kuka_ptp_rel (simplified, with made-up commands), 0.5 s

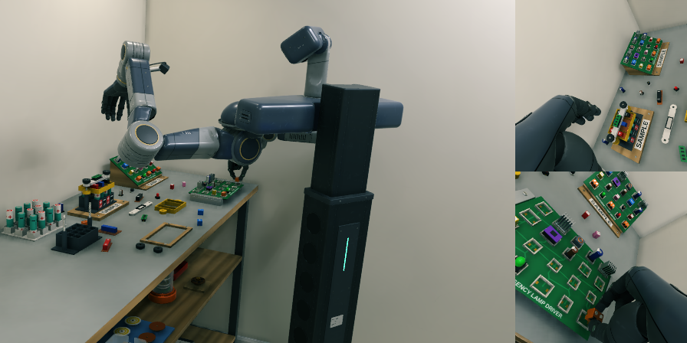R joints 40 80 -91 93 60 -56 15, 564 -110 58, 13 -15 -98, 76 65 0, 2, tips 15 35 124, 16 60 125, 7 44 64, -10 41 57, -21 41 52. L joints 90 96 -46 95 96 -97 9, 394 429 329, 0 0 -100, -100 0 0, 96, tips 15 12 123, 21 -106 124, 4 -106 125, -13 -107 122, -28 -104 102. Torso joints 517. Base. Camera -1182 1041 650, 79 -56 -26, -56 -82 9

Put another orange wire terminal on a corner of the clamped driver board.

R: PTP_REL {A1 0.45, A2 -1.36, A3 -0.79, A4 1.39, A5 -4.40, A6 -0.14, A7 4.50}
R: GRIP(0.6)
R: SET_middle({middle_x 0.0, middle_y 1.0, middle_z -0.7})
R: SET_ring({ring_x -0.8, ring_y 2.5, ring_z -1.4})
R: SET_little({little_x -0.4, little_y 1.2, little_z -0.2})
